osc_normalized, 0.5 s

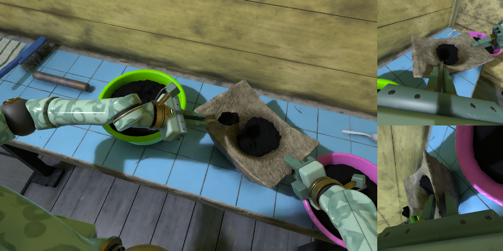R 529 -495 132, 69 34 -64, -41 -54 -74, 24. L 577 -238 188, 42 -74 -53, -89 -45 -8, 12. Camera 202 -296 766, 52 13 -85, 23 -97 -1

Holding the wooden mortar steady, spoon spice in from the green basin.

[0.000, 0.000, 0.000, 0.000, 0.000, 0.000, 0.67, -0.098, -0.397, -0.112, -0.141, 0.492, 0.074, 0.96]
